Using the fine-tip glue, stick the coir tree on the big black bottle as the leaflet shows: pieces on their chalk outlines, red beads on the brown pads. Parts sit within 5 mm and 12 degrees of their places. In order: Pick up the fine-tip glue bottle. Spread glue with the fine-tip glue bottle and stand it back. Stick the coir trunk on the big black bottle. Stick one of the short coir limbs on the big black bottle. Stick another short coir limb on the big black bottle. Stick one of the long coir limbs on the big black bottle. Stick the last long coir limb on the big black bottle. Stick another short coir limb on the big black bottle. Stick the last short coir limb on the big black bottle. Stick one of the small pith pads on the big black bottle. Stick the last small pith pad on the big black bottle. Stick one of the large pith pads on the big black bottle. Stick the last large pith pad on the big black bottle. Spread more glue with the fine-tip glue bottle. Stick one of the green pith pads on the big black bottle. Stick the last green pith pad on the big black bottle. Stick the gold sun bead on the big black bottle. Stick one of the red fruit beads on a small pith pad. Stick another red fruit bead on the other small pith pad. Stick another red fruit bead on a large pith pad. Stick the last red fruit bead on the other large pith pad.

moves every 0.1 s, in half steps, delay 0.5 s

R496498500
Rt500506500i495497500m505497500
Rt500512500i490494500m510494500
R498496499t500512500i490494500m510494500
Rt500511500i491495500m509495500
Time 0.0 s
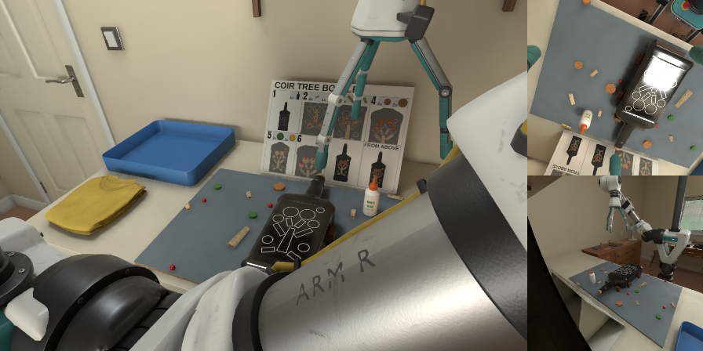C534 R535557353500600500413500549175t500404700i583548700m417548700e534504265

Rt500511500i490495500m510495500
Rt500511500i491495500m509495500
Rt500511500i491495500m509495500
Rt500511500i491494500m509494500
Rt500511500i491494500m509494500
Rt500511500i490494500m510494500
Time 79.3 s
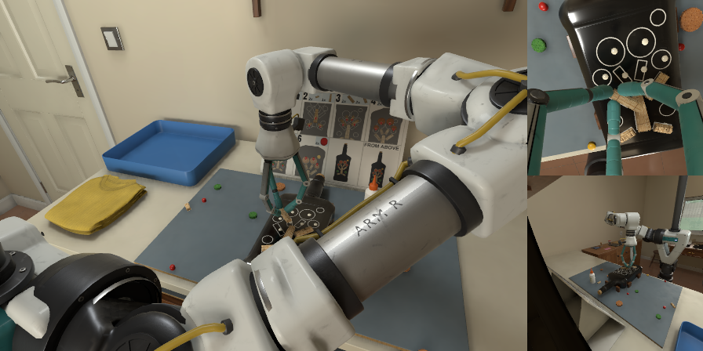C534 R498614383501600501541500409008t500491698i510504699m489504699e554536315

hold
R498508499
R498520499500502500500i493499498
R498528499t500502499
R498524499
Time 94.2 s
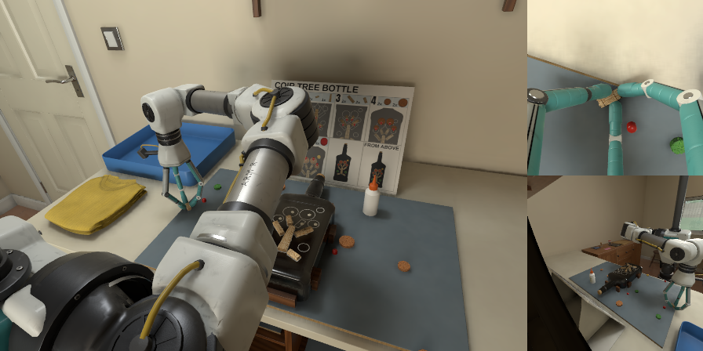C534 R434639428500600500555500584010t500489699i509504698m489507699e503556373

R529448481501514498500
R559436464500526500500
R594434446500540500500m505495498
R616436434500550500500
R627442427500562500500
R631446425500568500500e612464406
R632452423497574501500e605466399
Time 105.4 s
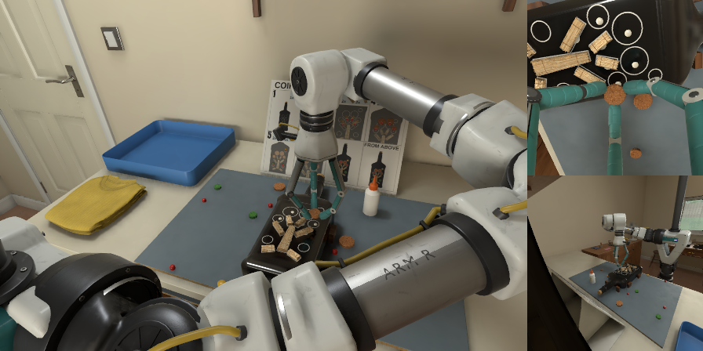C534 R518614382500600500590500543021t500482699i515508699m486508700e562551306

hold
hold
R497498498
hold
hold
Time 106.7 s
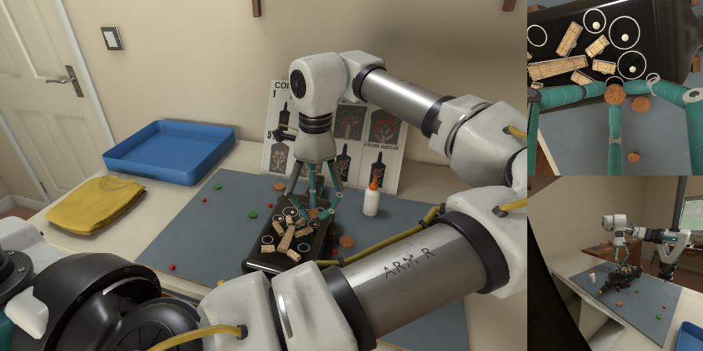C534 R518615382500600500590499543021t500482699i515508699m486509699e562551306

Rt500502499i497498499m503497499
Rt500501500i499500500m501499500
Rt500499500i501500500m499500500
R497498498t500499500i501501500m499501500
Rt500498500i502501500m498502500
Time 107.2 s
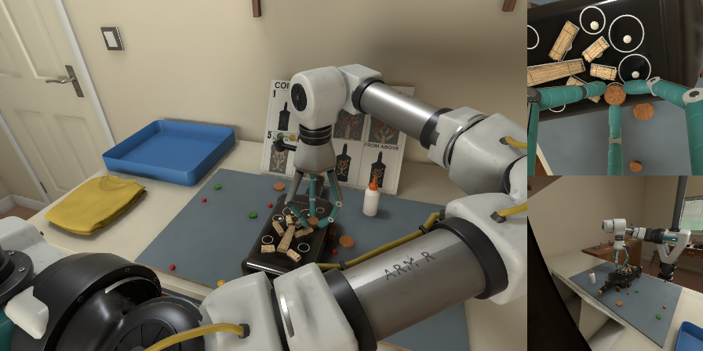C534 R518621382500600500590500543021t500482699i515508699m486508699e563554306

Rt500498500i503502500m497502500
Rt500498500i503502500
Rt500499500i503502500
hold
R498488499
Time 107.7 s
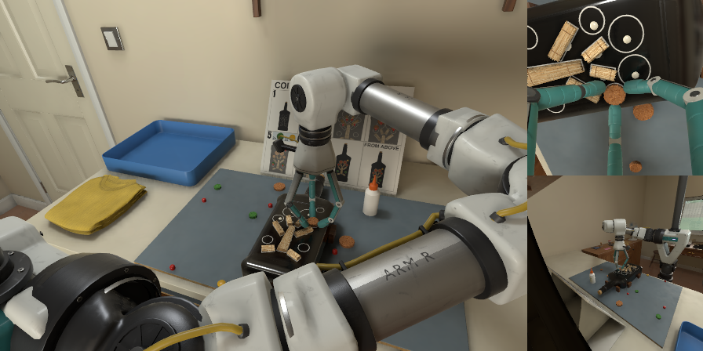C534 R518621382500600500590500543024t500481699i516509699m485509699e563554306

R498470499
R516462494500504500500m498501500
R543466480500510500500
R581484466500520500500t500498500i501501500m497501500
R614506452500530500500e519522408
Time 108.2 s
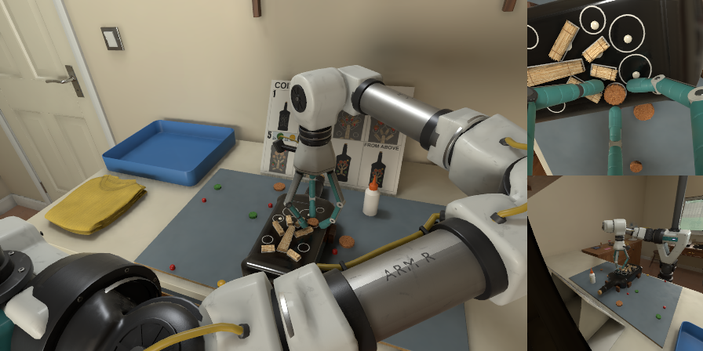C534 R518621382500600500590500543030t500479699i519511699m482511699e563554306

R630524445500536500500
R636538442500540500500
R631544443498538499500t500499500
R623546448499534497500
R604540455499526497500
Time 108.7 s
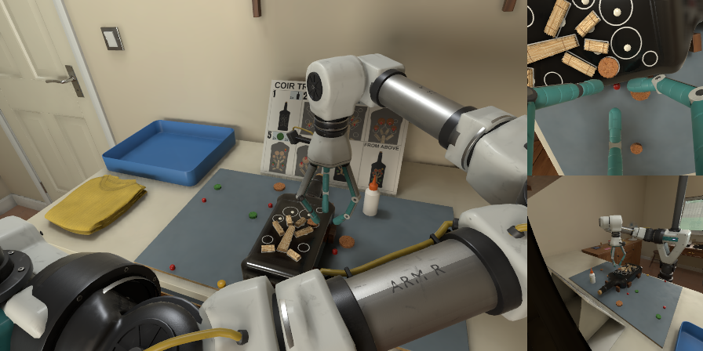C534 R530616377500600500594500534034t500477699i520511699m479512699e565555296

R578530467499518497500
R550518477
hold
hold
R498498499
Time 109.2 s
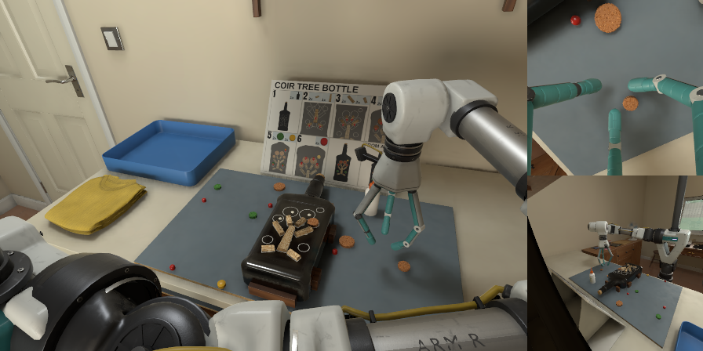C534 R555625367499600500599501510035t500476699i521512699m479512699e567561281

hold
hold
R496518500500508500500
R496538500502516501500
R498550499500516500500e501510491
R498548499500512500500
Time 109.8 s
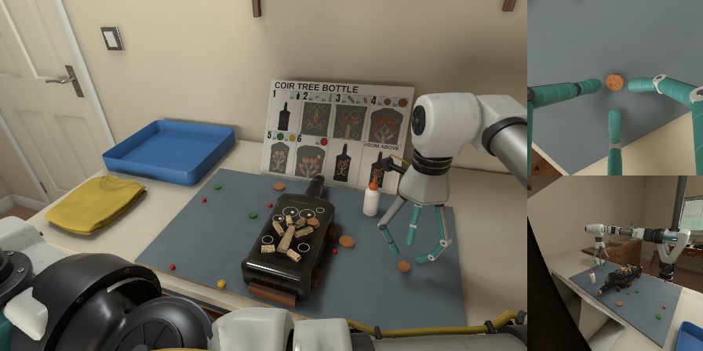C534 R564628363500600500600500505035t500476699i521512699m479512699e567564275

R497536501
R496526500
R497514498
hold
hold
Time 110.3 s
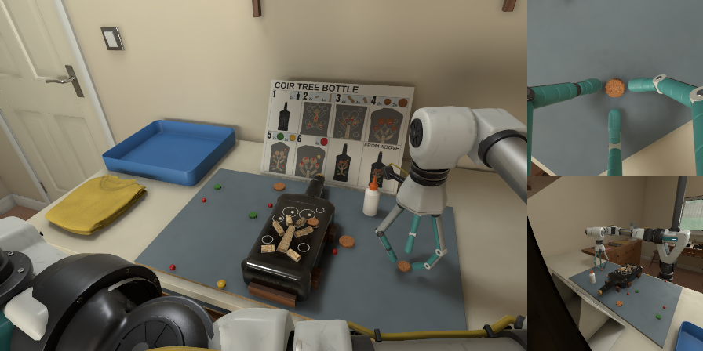C534 R564636363500600500600500497035t500476699i521512699m479512699e567565274

Rt500502500i498499500m502499500
Rt500508500i494497500m507496500
Rt500501500i498499500m502499500
Rt500505498i493496498m507496498
Rt500505498i493496498m507496498
Rt500505499
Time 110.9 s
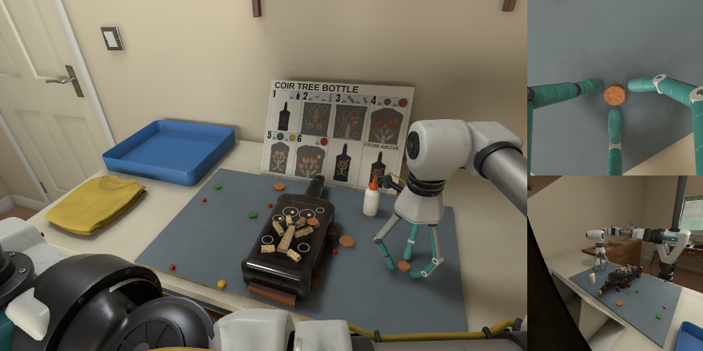C534 R564639363500600500600500496035t500476699i521512699m479512699e567566274

hold
hold
hold
R497484501
R492466502
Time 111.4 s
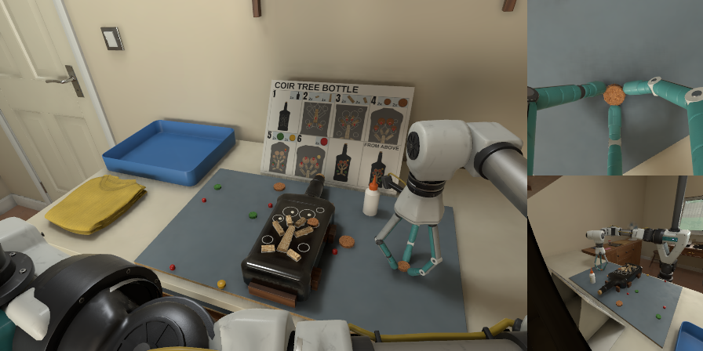C534 R564640363500600500600500496021t500482698i515508698m485508698e567566274

R473438509
R448420519501502498500
R415414533
R389418543500504500500e497460560
R372430549500504500500e495458571
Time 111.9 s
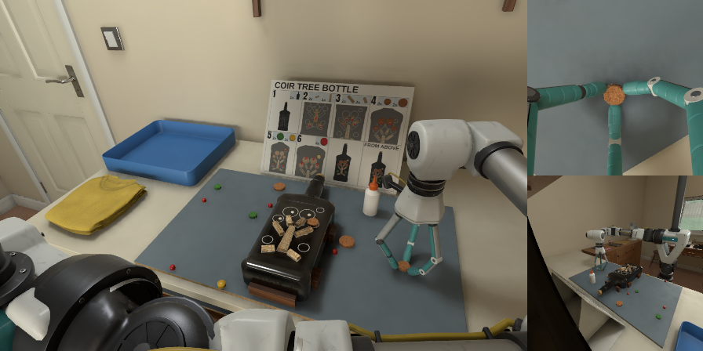C534 R564639363500600500600500496021t500482698i515508698m485508698e567566274

R363438551499506502500e492458580
R359448550e487462591
R357456553499506502500e481460597
R357464553
R357472553500504500500
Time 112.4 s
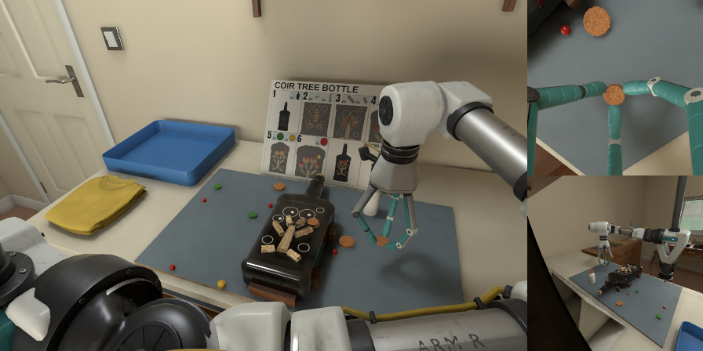C534 R550623369500600500600500494021t500482698i515508698m485508698e567561281

R363484551502504501500
R377494545e465476589
R406508532
R439518521
R470518509
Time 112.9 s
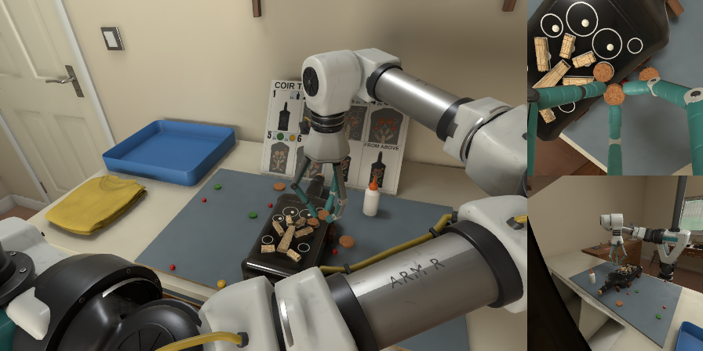C534 R520613380500600500600500490021t500482698i515508698m485508698e563551301

hold
R496500500
hold
hold
hold
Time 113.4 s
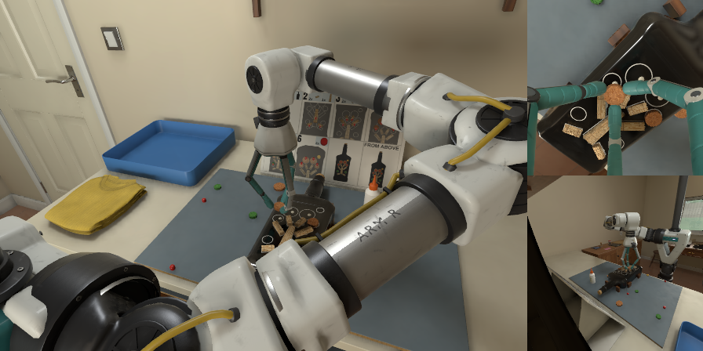C534 R499615389500600500599500489021t500482698i515508698m485508698e556546321

R498512499
R498524499
R498530499
R498526499
R497520498
R497514498
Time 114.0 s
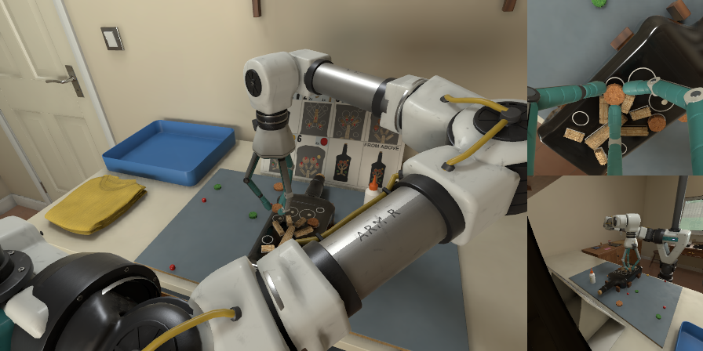C534 R498615389500600500599500489021t500482698i515508698m485508698e556546321

hold
Rt500503500i496498499m503498499
Rt500501500i499499500m501499500
Rt500499500i501500500m499500500
R497498501498500499500t500498500i501501500m499501500
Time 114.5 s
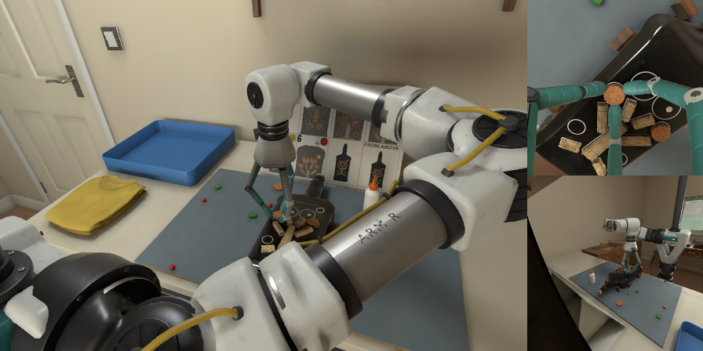C534 R499621388500600500599500489021t500482698i515508698m485508698e556549321

Ri501501500m498501500
hold
hold
R498480499
R504462498500496500500i501501500
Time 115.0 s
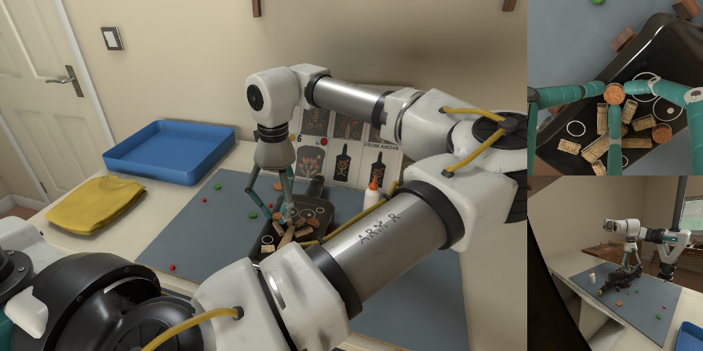C534 R499621388500600500599500489023t500481699i516508699m485508698e557550321

R529448495500486500500i502501500m499501500
R560450491500474500500t500497500i504502500m497502500
R600468485500458500500t500493501i507504501m493504501e531514429
R623490481500442500500t500493501e534526420
R636516480500434500500e534534417
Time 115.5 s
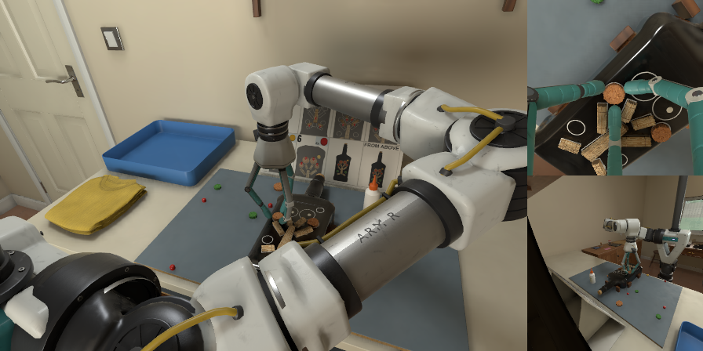C534 R499620388500600500599500489025t500480699i516509698m483509698e556549322

R634534479500430500500
R616552482501438498500m499501500
R592564485499450497500
R559562490499466497500
R531552496499480497500
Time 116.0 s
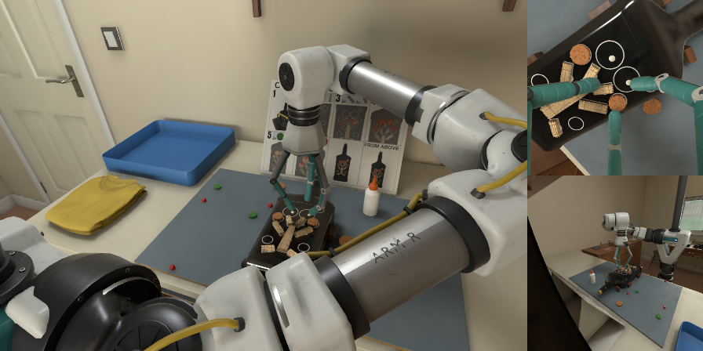C534 R519614386499600500598501521041t500473700i523513699m477513699e562551308

R511532498
hold
hold
hold
R497498501
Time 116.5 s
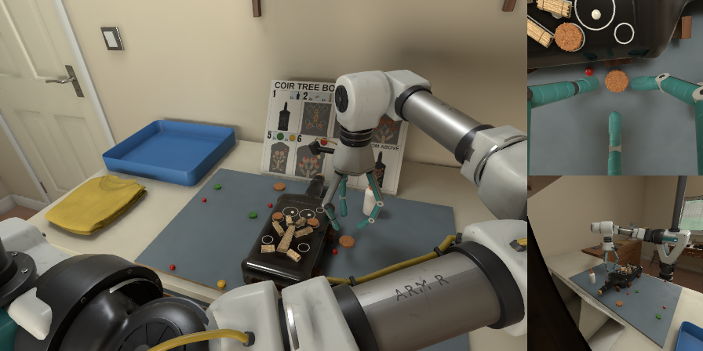C534 R538625383499600500586501552042t500472700i524514699m476514699e565558299

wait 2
R497518501
R496538500
R497552498
R498548499
R497536498
R497526501
